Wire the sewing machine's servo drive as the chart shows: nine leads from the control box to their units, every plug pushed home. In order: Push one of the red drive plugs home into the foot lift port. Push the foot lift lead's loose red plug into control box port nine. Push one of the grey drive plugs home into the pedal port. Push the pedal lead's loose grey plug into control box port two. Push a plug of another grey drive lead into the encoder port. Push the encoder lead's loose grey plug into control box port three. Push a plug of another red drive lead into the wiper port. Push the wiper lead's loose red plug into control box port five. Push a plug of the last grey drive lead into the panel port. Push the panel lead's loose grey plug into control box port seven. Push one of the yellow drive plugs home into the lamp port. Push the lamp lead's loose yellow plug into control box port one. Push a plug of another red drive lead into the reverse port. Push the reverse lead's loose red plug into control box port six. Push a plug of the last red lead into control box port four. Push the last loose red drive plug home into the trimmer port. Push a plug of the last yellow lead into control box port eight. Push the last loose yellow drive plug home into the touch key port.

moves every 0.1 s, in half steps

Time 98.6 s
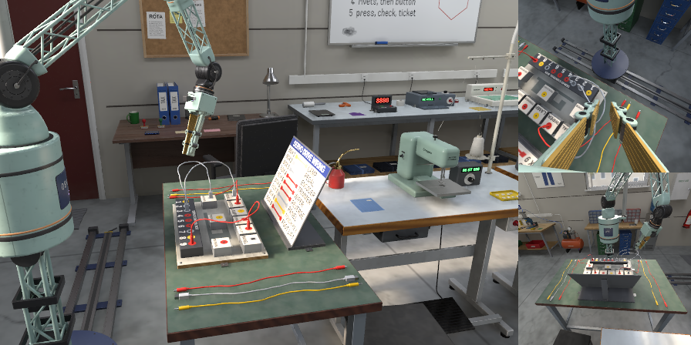C519 R424629690476592470441510580028e403450675

R469514524498528530500
R467520516498528532500
R465528514498526532500
R466536508496526532500
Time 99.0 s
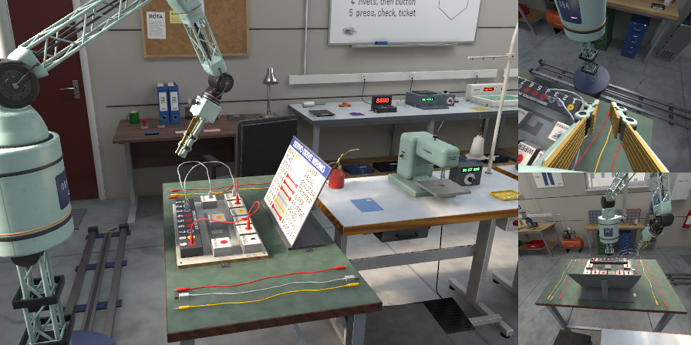C519 R415633696448582474458502591028e412463677

R468542502494526532500
R472552500494526532500
R476564499496524532500
R484580501496522530500
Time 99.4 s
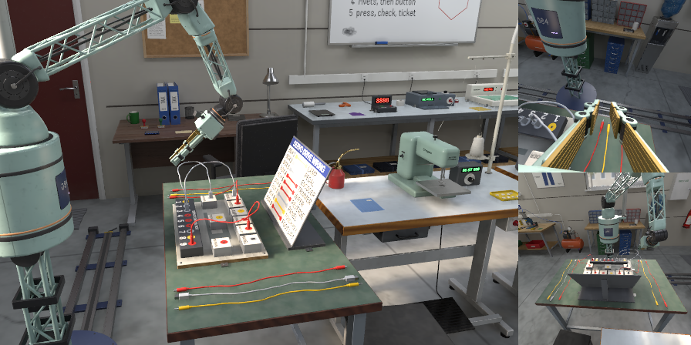C519 R408643697428566481474499597028e425483678

R494592500496520526500
R500602500495516522500
R504608500497514516500
R502600498499510510500
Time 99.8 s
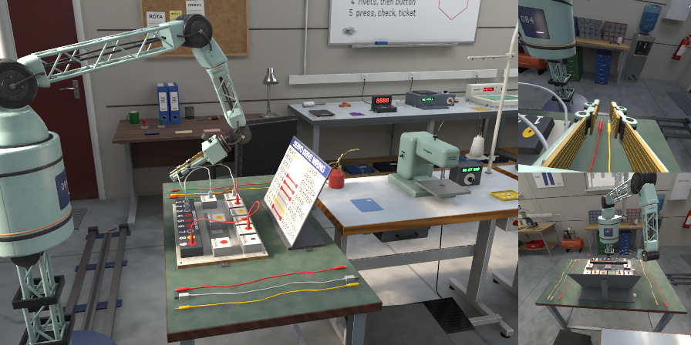C519 R407663698416552487485500599028e436514678

R500578494500506504500
R498550494
R498530496
R498512498
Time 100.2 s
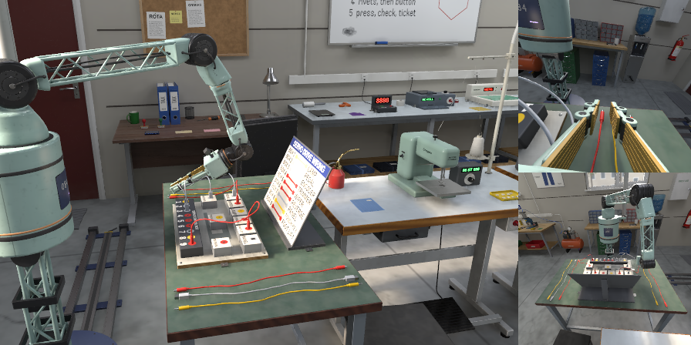C519 R406675697414549489487500599028e439527678

R500504498
hold
hold
R500500500500500500500
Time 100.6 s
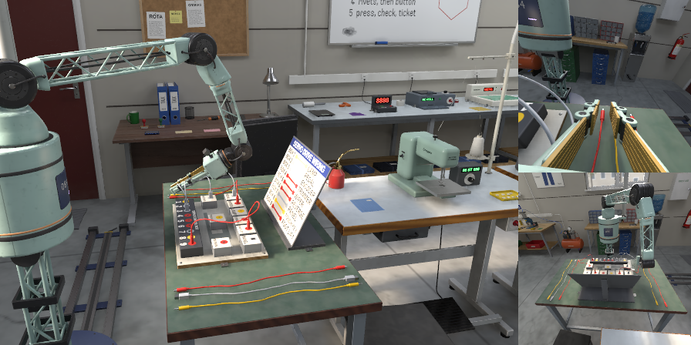C519 R406676697414550489488500599028e439526678

hold
R500502500500500500491
R498508498
R498516496
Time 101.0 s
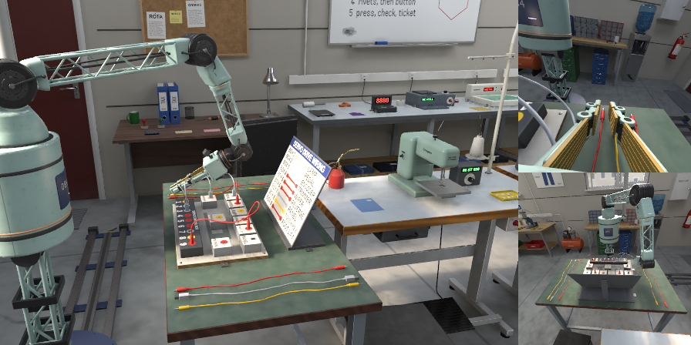C519 R406677697414550489488500599019e439527678

R498524496
R498530496
R498524498
R500512500
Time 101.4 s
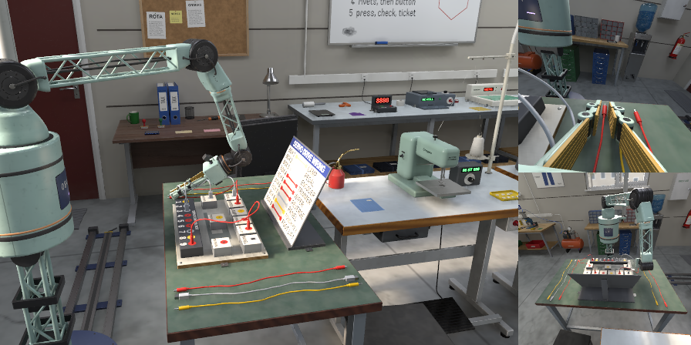C519 R406682696414550489488500599019e439532678

R502504500
R500502500
R500502500500500500491
R500502500500500500491
R500502500500500500491
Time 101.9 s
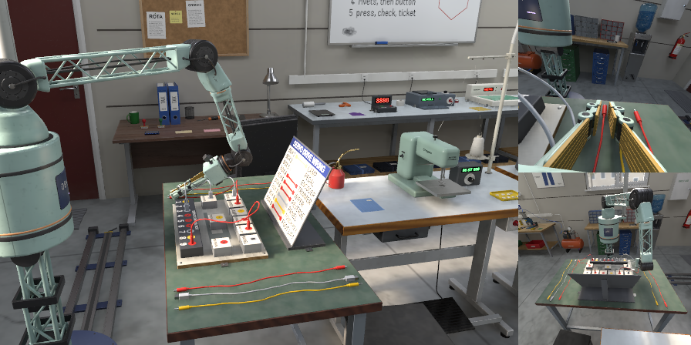C519 R406682696414550489488500599018e439532678

R500502500500500500486
hold
hold
hold
hold
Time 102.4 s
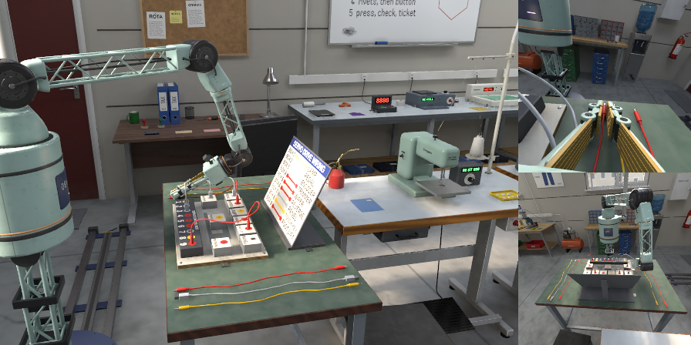C519 R406682696414550489488500599010e439533678

R500494500
R500482500500500498500
R502452502500500494500
R502424502497502490500
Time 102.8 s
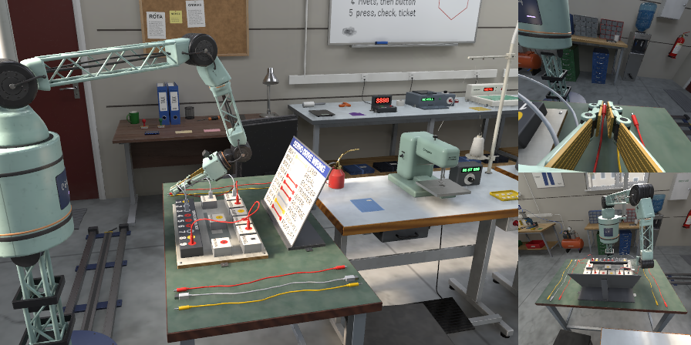C519 R406675697415552490488500599010e439527678

R504408502495506484500
R504402502495508482500
R504404502495510482500
R506412502495514480500
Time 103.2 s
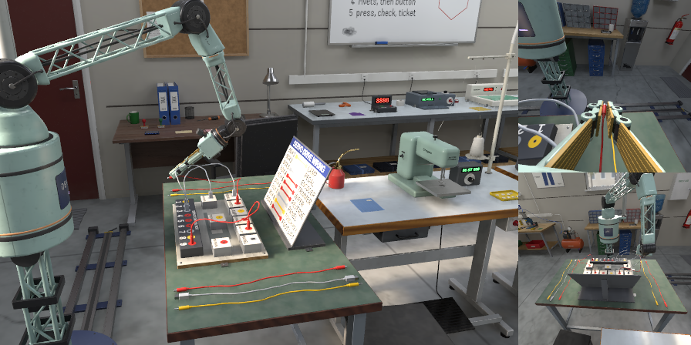C519 R406658697422562494495504600010e434497674

R508418500495518478500
R510426495495522476500
R513434491494526474500
R515444483494528474500
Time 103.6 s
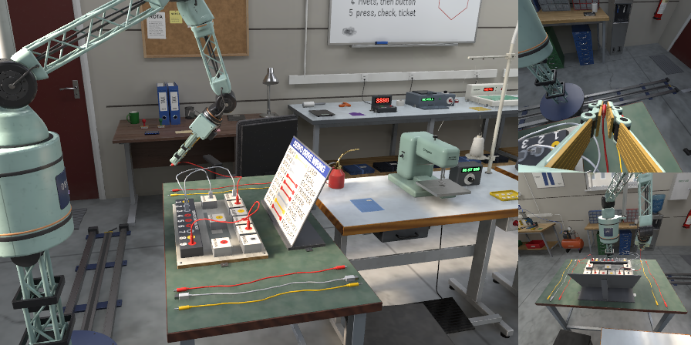C519 R408642696435576504514507599010e426469666

R514452471495526476500
R514458459493526476500
R513462447491528477500
R508468437491528477500
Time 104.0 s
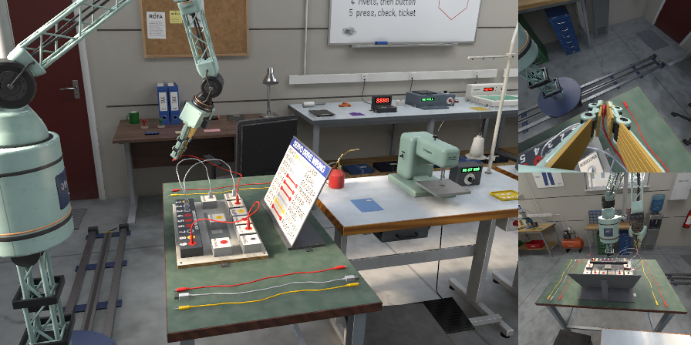C519 R411632686454587514539506592010e418449655

R508474429491526477500
R507480425488526475500
R509484423486526475500
R511488421486526475500
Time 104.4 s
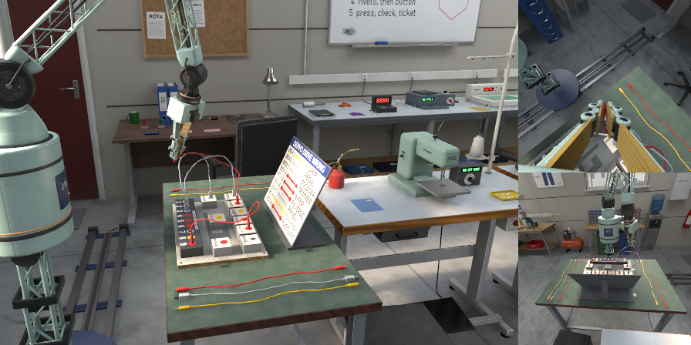C519 R413627670474595517558502582010e411434643

R511492419485526477500
R513496417483526477500
R513500419481526477500
R513506421479526477500
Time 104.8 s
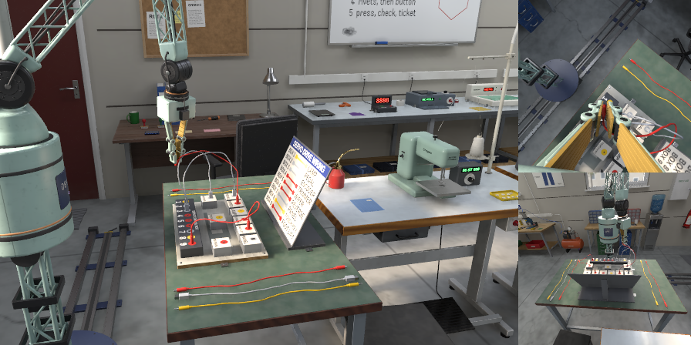C519 R417626652493599510573498568010e406426635

R515512423477524477500
R515522423475524480500
R515530425473526482500
R520536431471526482500
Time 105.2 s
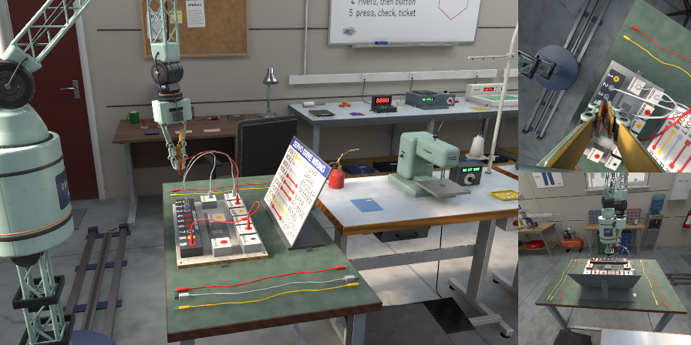C519 R421629636506600495585497553010e406426635

R516546433467524486500
R527548444467524486500
R527560452467524488500
R528570464467524490500
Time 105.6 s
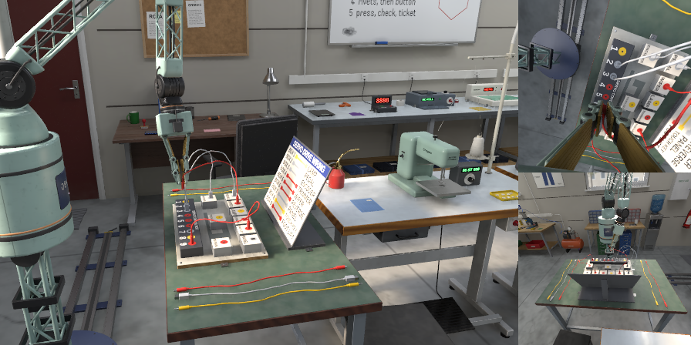C519 R427639624511595472593500537010e414438645

R524580474469524490500
R519590487471520490500
R514588495477516491500
R508574502486508495500
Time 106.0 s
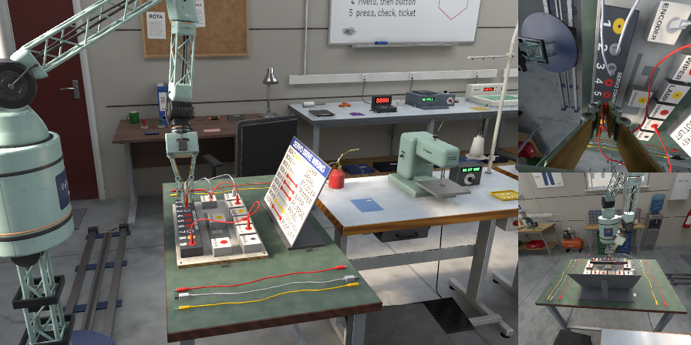C519 R430657620510587452598501522010e425463661

R502552504494504496500
R502532504
R500518502
R502508502
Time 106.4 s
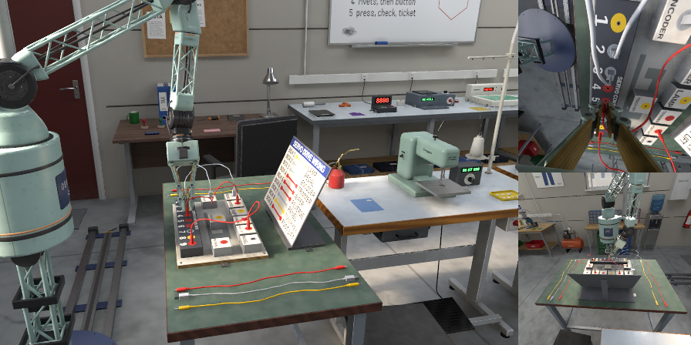C519 R430663620511586451598500521010e427472666

R500504502
hold
hold
hold
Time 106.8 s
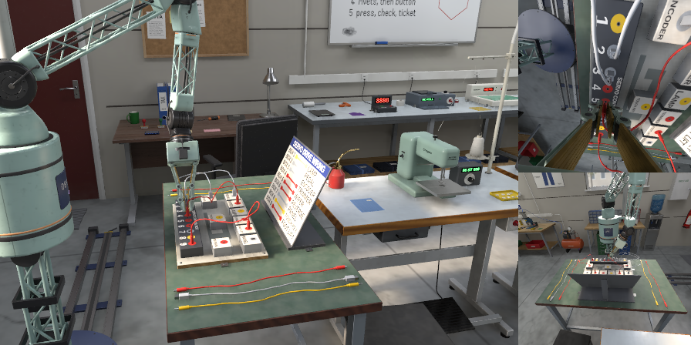C519 R430663620511587451598500521010e428472666

hold
hold
hold
hold
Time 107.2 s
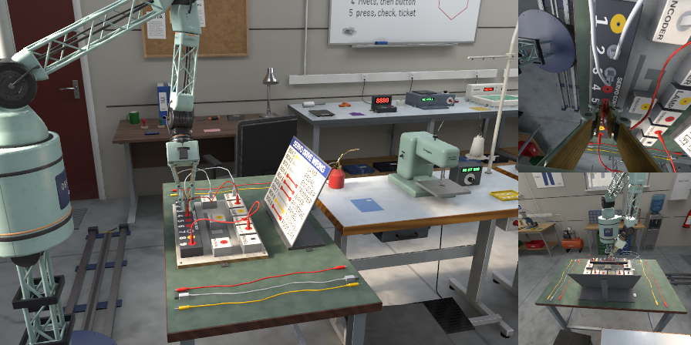C519 R430663620511587451598500521010e428472666

hold
R502504500
R504510500
R504512500
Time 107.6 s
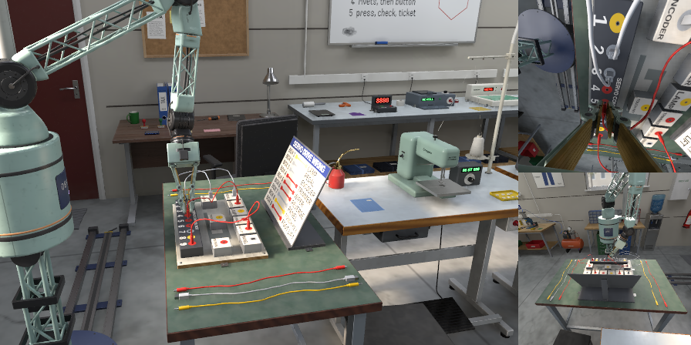C519 R431665620510587451598500521010e428473666

R502510500
R500508500
R500510500
R500514500
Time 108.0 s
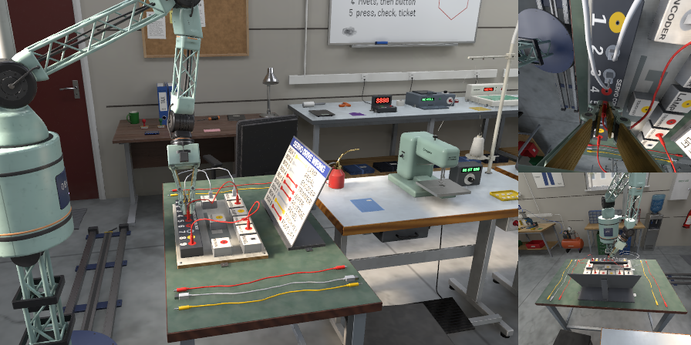C519 R431666620511587451598500521010e429475666

R500516500
R500516500
R502518500
R502514500
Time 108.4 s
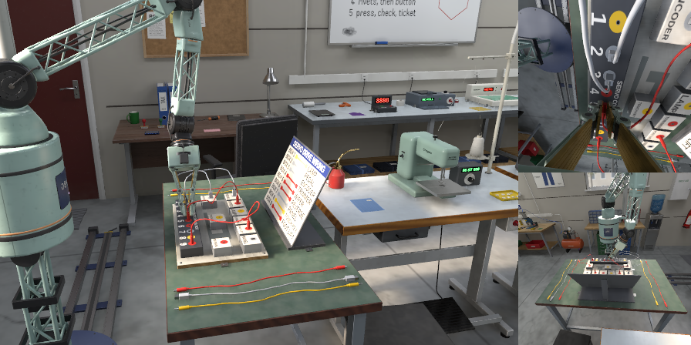C519 R431668620511586450598500521010e429478668

hold
R500504500
R500496500
hold
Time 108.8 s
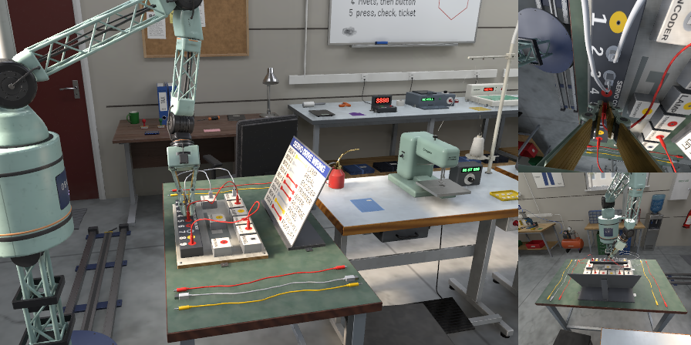C519 R431668620511587452598500521010e430477667

R502496500500500500500
hold
hold
R500496500498500498510
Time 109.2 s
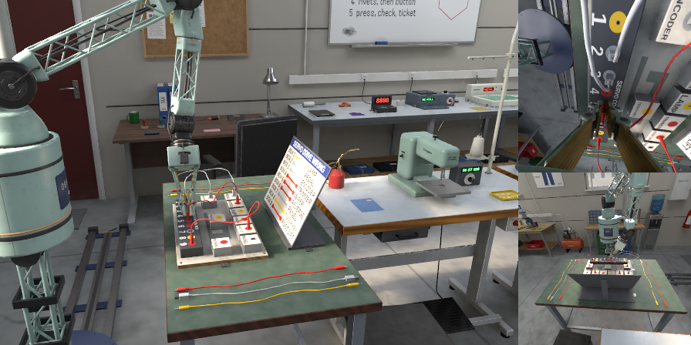C519 R431668620511587452598500521010e430477666

R500496502498500500500
hold
R500496500
hold
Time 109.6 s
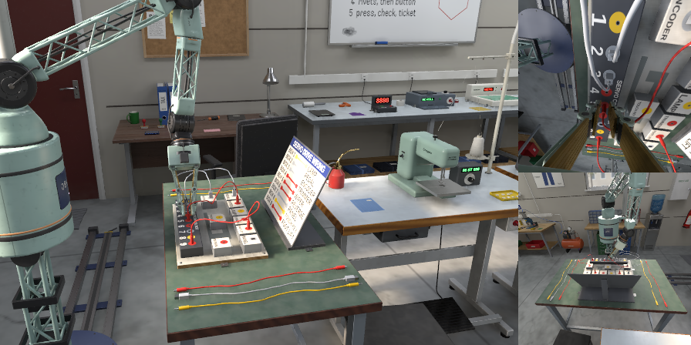C519 R431667620510586451598500521020e429476667

hold
R498494504
R499482510
R495458522
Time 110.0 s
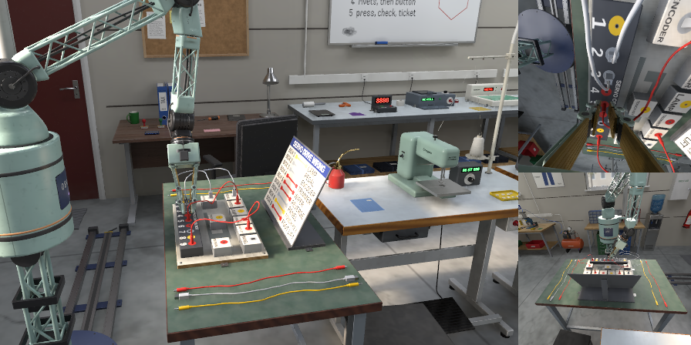C519 R431665621511586451598500521020e428475667

R492432537
R489414549504502498511
R487406553510508497500
R495408544516516497500
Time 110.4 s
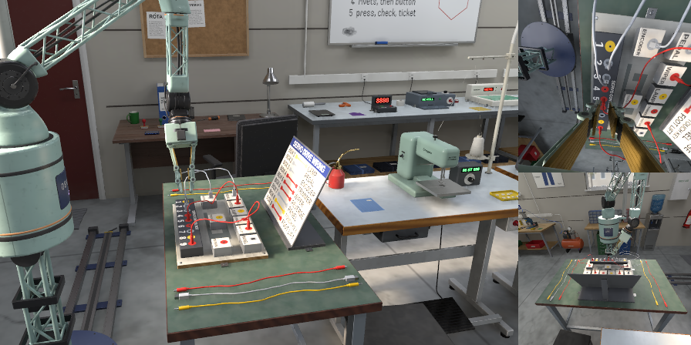C519 R429648631512588454598497519021e415456667

R506418532522522495500
R525436511526526494500
R545456489528528496500
R566474470528530496500
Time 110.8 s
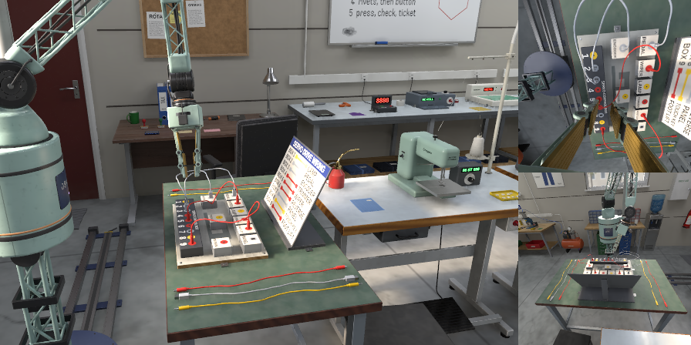C519 R433634634509594468600491501031e410437651

R582484457528530494500
R591486450526528492500
R595486446525524488500
R597488442523524487500
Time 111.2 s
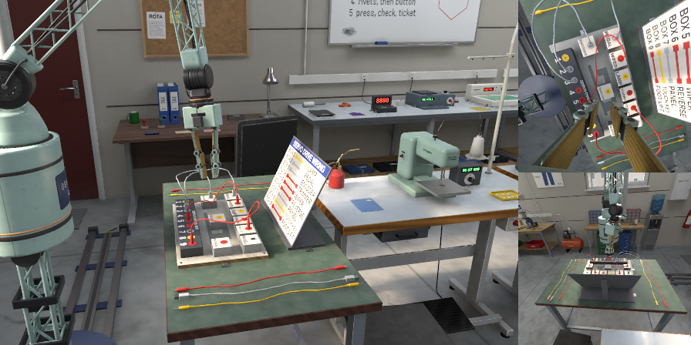C519 R454630622509599487596488476031e417433626

R598488440523522485500
R600486438521522485500
R598486438519522485500
R600486438519520483500
